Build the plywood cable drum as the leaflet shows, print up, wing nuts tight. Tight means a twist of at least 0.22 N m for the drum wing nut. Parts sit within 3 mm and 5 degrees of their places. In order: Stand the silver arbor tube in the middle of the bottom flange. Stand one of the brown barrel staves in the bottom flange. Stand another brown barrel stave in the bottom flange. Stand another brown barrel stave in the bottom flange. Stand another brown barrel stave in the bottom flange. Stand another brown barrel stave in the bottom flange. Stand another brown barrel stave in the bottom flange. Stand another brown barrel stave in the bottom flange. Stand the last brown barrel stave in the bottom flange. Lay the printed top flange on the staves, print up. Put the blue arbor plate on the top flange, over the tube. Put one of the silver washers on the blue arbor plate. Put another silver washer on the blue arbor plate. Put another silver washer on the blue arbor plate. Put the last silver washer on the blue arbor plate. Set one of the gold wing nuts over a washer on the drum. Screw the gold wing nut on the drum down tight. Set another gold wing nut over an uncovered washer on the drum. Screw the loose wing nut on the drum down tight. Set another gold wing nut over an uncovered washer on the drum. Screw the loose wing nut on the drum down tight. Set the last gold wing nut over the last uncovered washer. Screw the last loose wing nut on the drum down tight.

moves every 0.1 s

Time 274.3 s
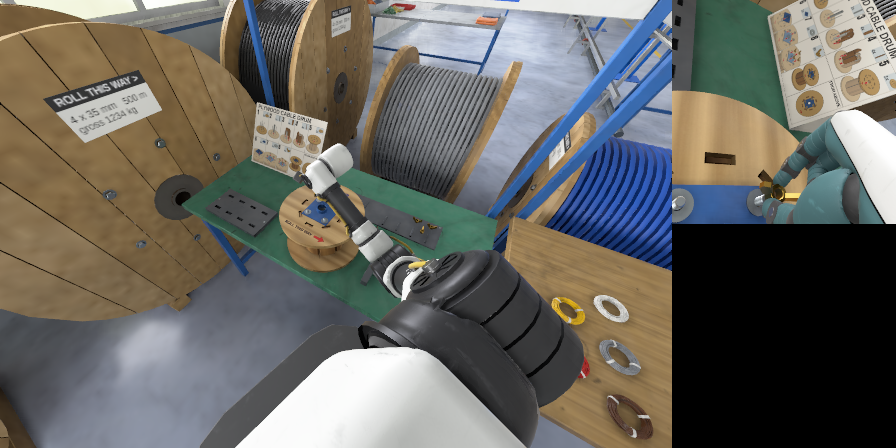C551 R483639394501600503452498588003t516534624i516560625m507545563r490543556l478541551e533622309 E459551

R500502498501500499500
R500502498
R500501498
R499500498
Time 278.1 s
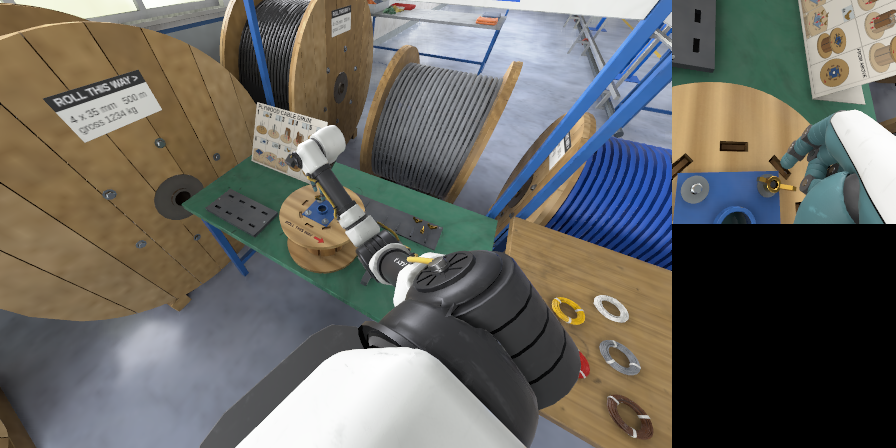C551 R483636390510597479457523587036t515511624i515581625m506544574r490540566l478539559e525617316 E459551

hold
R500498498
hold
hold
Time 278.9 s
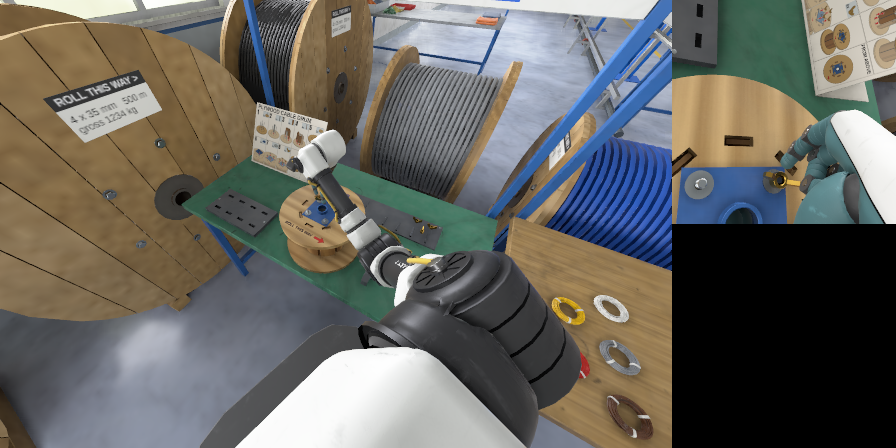C551 R484639389510597480457523587036t515512624i515581625m506544574r490540566l478539559e526619315 E459551

R510502502
R518499504
R522498496
R518498484
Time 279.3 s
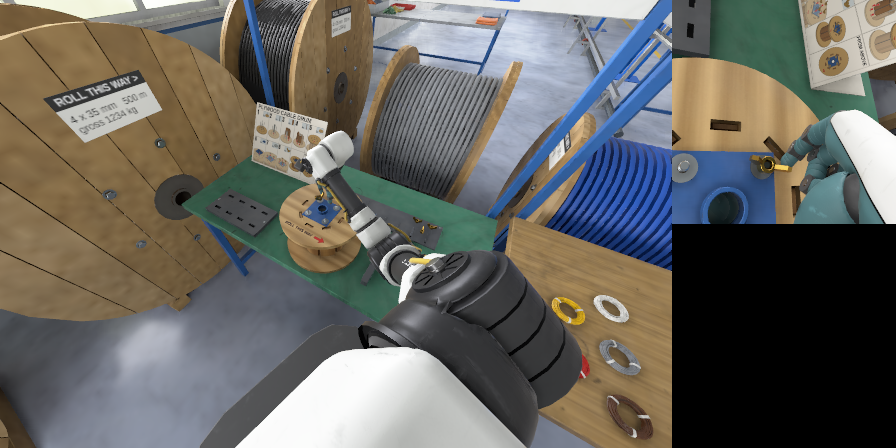C551 R490640390510597480457522587037t515512624i515583626m506544574r490540566l478539559e533618315 E459551

R508498475
R496498473
R483499479500500499500i500495500
R475499489
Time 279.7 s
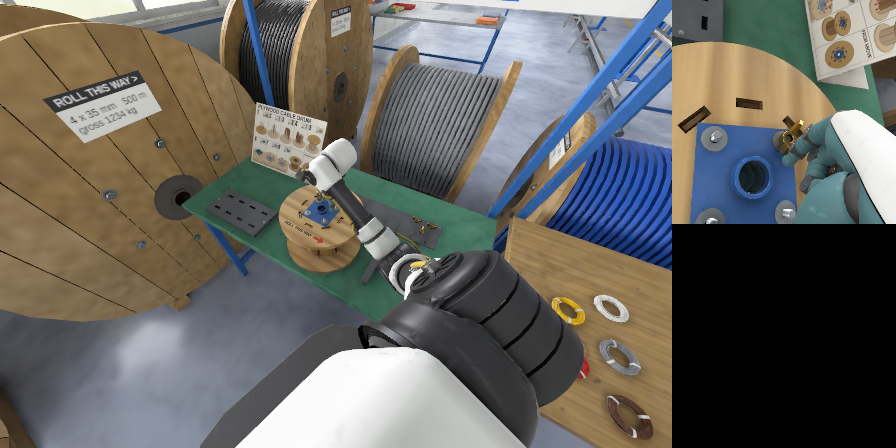C551 R489640381510598480457522588037t515512624i514583625m506544574r490540566l478539559e535622310 E459551

R473498503i501496500
R478499516
R491499524500500500500i501502500
R505500525i500504500
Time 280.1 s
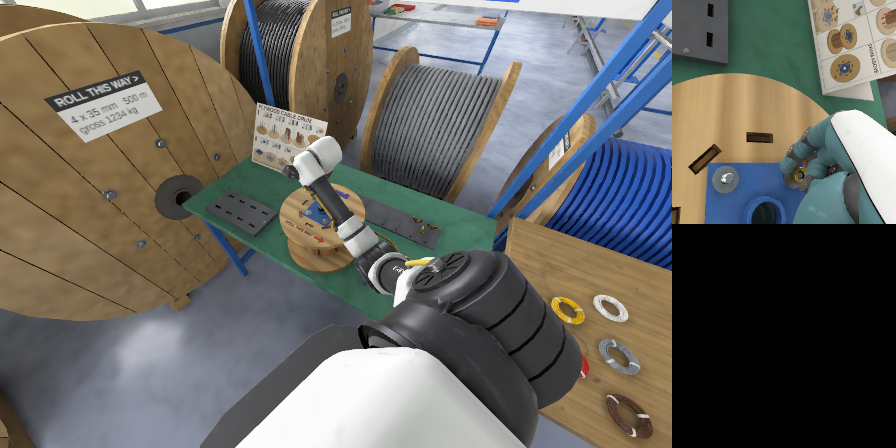C551 R482640386510597480457523588033t515512624i515576625m506544574r490540566l478539559e524620313 E459551

R518499518i500505500
R524498508i499506500
R525498494i499506500
R520498482
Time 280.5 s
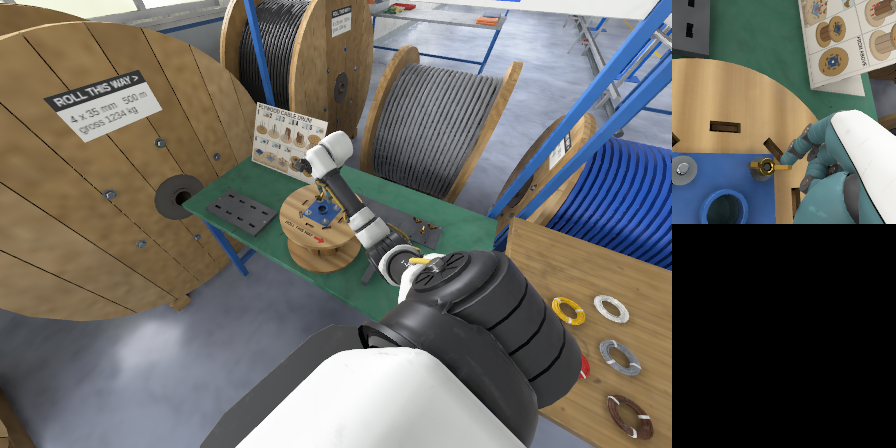C551 R490640390510597480457522588037t515512624i516584625m506544574r490540566l478539559e533618315 E459551

R509498473i499500500
R496498472i499497500
R482499480i499495500
R474499490i500493500
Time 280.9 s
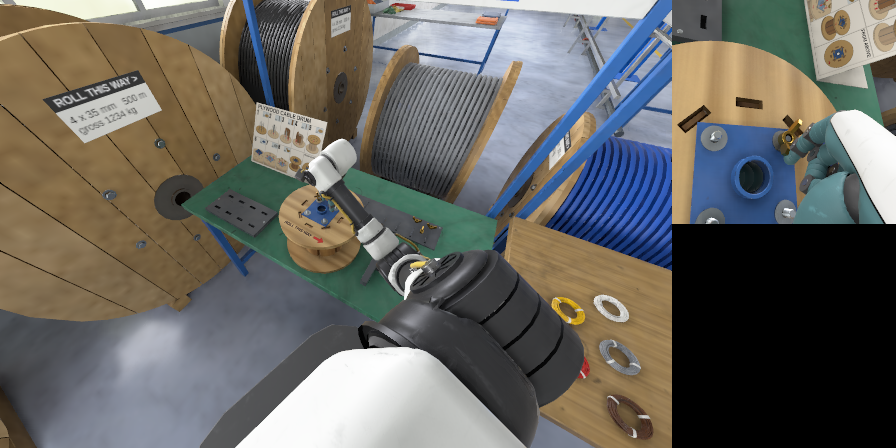C551 R489640381510598480458522588038t515512624i513586625m506544574r490540566l478539559e535622310 E459551

R473499503
R478499514i503495500
R491499523i502500501
R505499526i501502501
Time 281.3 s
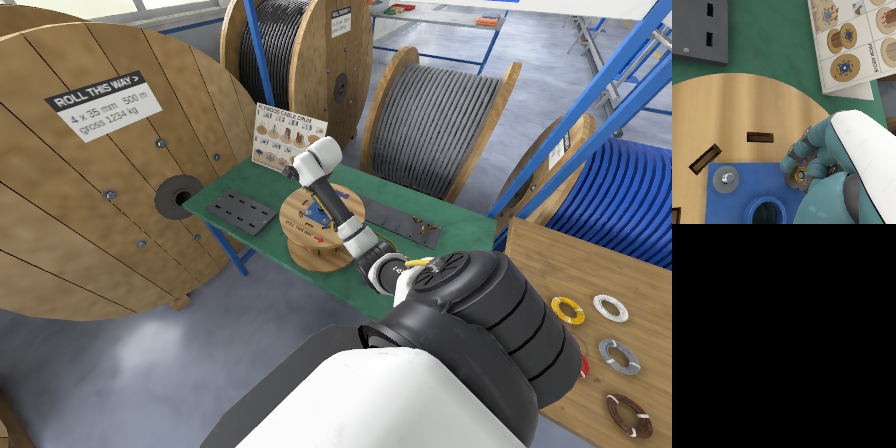C551 R482640386510597480458523588033t515512624i516576625m506544574r490540566l478539559e524620312 E459551

R518499518i500504501
R525499508i500505500
R526499494i499506500
R520498482
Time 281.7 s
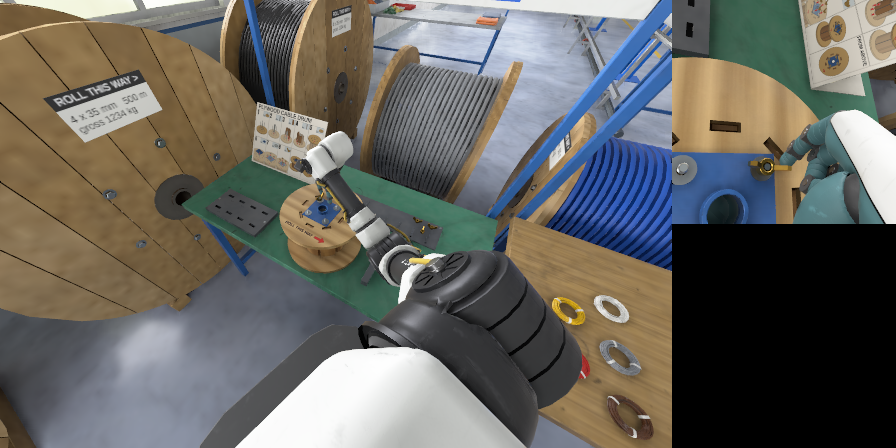C552 R490640390510597480457522588036t515512624i516583626m506544574r490540566l478539559e533618315 E459551

R508498473i498500500
R495498472i499497500
R482499479i499495500
R474499490i501494500
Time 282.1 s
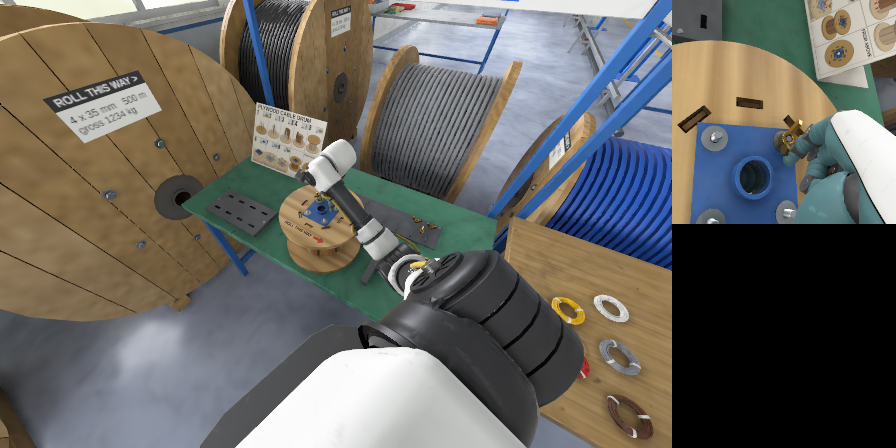C551 R489640381510598480458522588038t515512624i513585625m506544574r490540566l478539559e535622310 E459551

R474499504
R479499515i502497500
R492499523
R505499525i501503500
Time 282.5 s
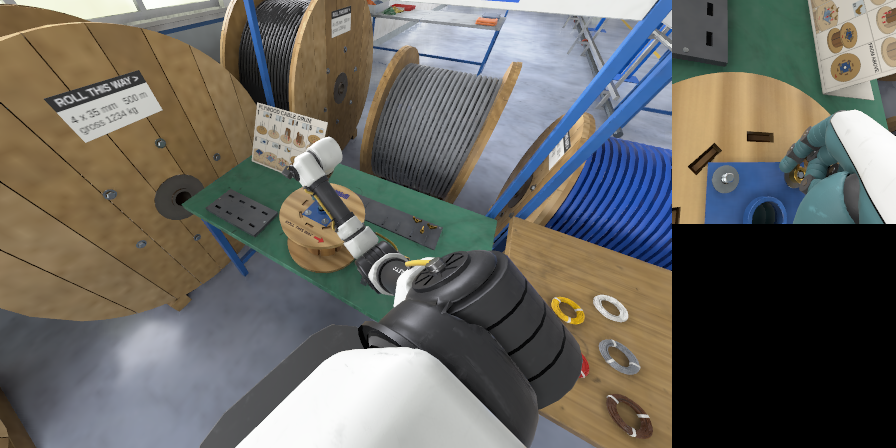C551 R482640386510597480457523588033t515512624i515576625m506544574r490540566l478539559e524621312 E459551

R517499518i500504500
R524498507i500505500
R525498493i499506500
R521498482i498503499
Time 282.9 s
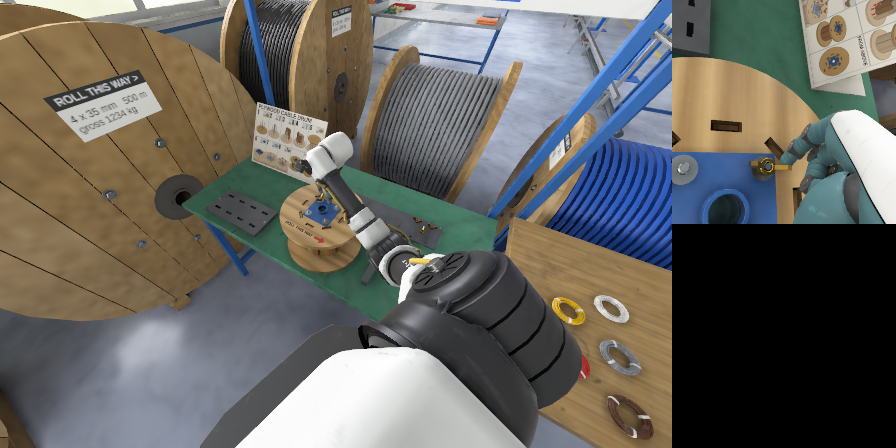C552 R490641390510597480457522588036t515512624i516583625m506544574r490540566l478539559e533618314 E459551

R508499474
R495499472i499497500
R482499479i500495500
R475498490i501493501
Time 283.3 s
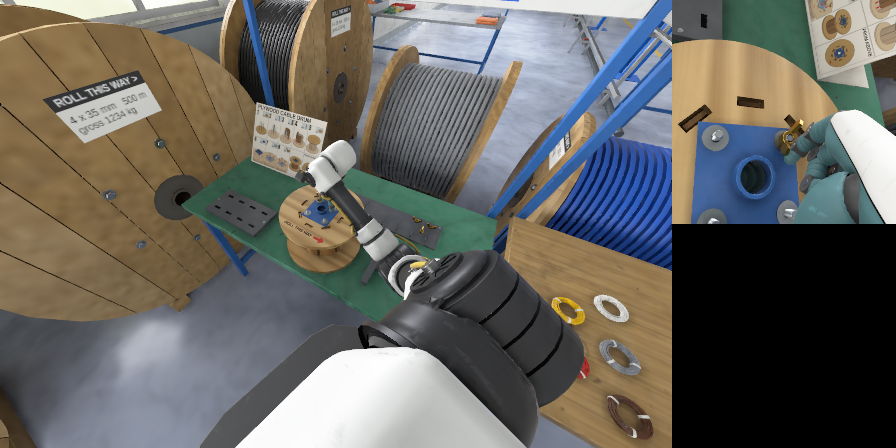C551 R489641381510598480458522588038t515512624i513586625m506544574r490540566l478539559e535622309 E459551

R473498504i502493501
R479499515i502495501
R492499524
R505499525i501503500
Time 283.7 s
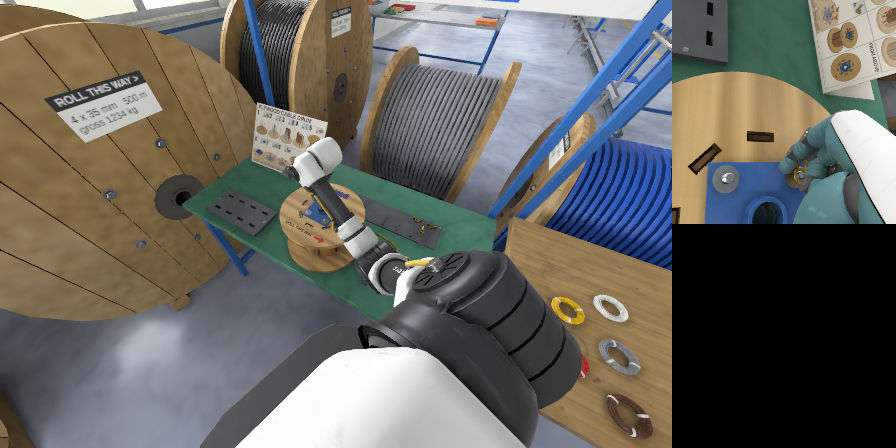C551 R482641386510597480458523588033t515512624i515575625m506544574r490540566l478539559e524621312 E459551

R518499518i500505500
R525499507i500506500
R523498493i498507500
R517498482
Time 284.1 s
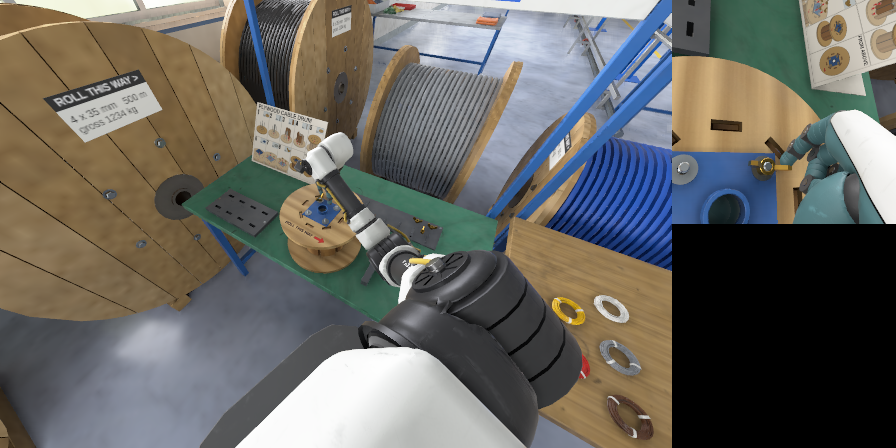C552 R490641390510597480457522588036t515512624i516583625m506544574r490540566l478539559e533618314 E459551

R509498484i498500500
Ri499496500
R499499498i500493500
R499498501i500491500
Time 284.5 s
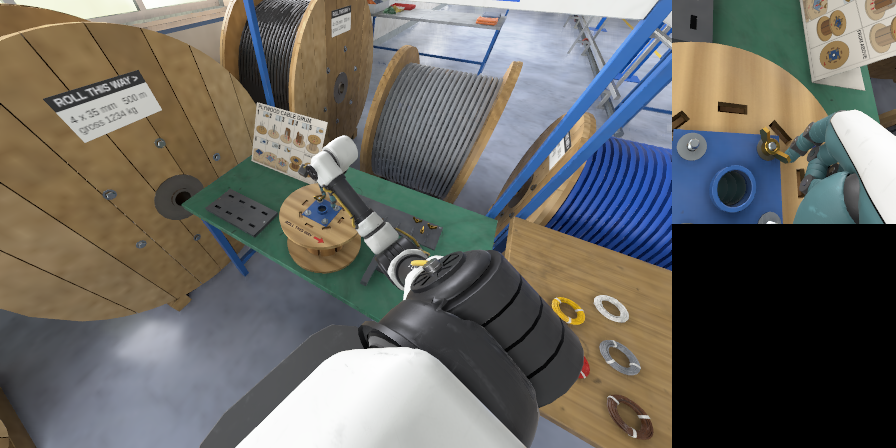C551 R492641387510598480457522588039t515512624i514588625m506544574r490540566l478539559e536619313 E459551

Ri500490500
R500498499i500491500
Ri501491500
hold
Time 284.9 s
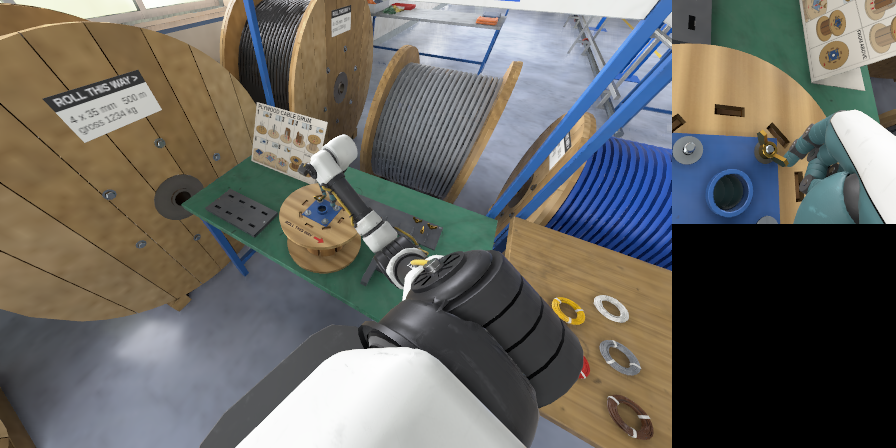C552 R491641388510597480457522588037t515512624i514584625m506544574r490540566l478539559e536619313 E459551

Ri501491500
hold
hold
Ri501492500
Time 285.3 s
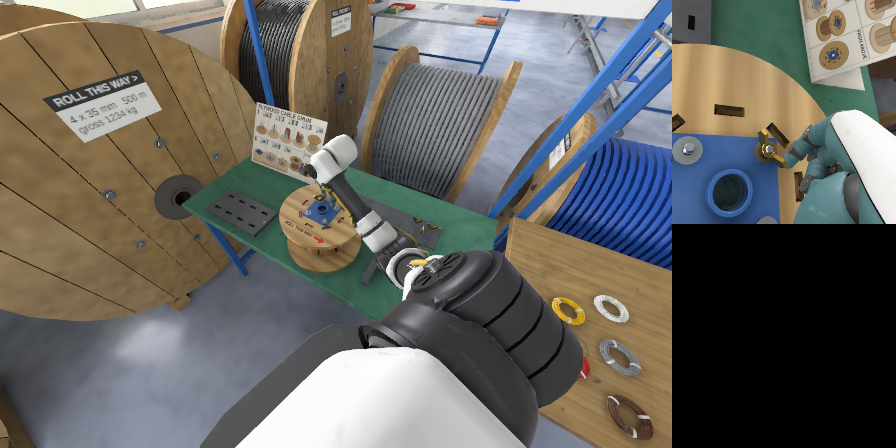C552 R491641388510597480458522588036t515512624i515582625m506544574r490540566l478539559e536619313 E459551

R500496497t500508500i500497500
R500492497500499500500t500511500i500499500
R499488498501495500500t500511501i500500499
R496487499502484500500t500510500i501500500
